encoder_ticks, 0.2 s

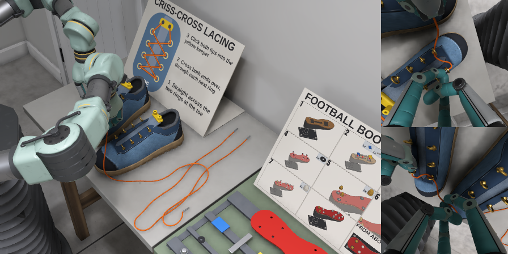R joints 107 19 -98 95 -92 88 -63, 469 10 102, -9 24 -97, 33 -91 -26, 11, tips 0 24 112, 8 2 146, -7 3 146. L joints 105 37 -96 111 -103 96 -104, 447 115 91, -3 -17 -99, -85 -52 11, 10, tips 0 -28 102, 6 -3 144, -5 -3 144. Torso joints 203. Base. Camera 461 -954 1000, 18 69 -70, 97 -26 0
3260,2264,929,3131,1005,3045,1336,11,0,24,112,8,2,146,-7,3,146,3241,2468,961,3310,879,3141,861,10,0,-28,102,6,-3,144,-5,-3,144,203,0,0,2048

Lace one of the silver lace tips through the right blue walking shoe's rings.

3239,2258,924,3146,982,3014,1415,0,0,23,114,3,2,144,-4,2,144,3241,2468,961,3310,879,3141,862,16,0,-28,102,-8,-2,137,11,0,135,203,0,0,2048
